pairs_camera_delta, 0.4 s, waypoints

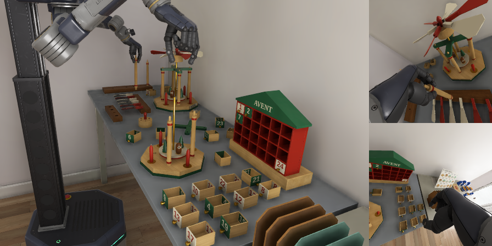R -8 -174 781, -4 93 37, 96 13 -24, 22, tips 15 21 124, 15 73 126, 7 43 74, -10 40 66, -21 39 59. L -286 -367 1693, -3 92 38, -66 27 -70, 8, tips 15 -34 124, 24 -56 126, 6 -59 125, -10 -42 56, -22 -42 51. Base. Camera 568, 4 -93 -37

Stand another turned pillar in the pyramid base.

R: position x=+0 y=+1 z=+0 grip=+1 thumb thumb_x=+0 thumb_y=+0 thumb_z=+0 index index_x=+1 index_y=+0 index_z=-1 middle middle_x=+0 middle_y=+0 middle_z=+0 ring ring_x=+0 ring_y=+0 ring_z=+0 little little_x=+0 little_y=+0 little_z=+0 | L: position x=+42 y=+54 z=-132 rotation rx=-0.7 ry=+15.7 rz=+6.3 grip=-8 thumb thumb_x=+2 thumb_y=-14 thumb_z=-5 index index_x=-2 index_y=+6 index_z=-3 middle middle_x=+0 middle_y=+8 middle_z=-3 ring ring_x=+0 ring_y=+0 ring_z=+0 little little_x=+0 little_y=+0 little_z=+0 | base forward=+0 left=+0 turn_left=+0.0
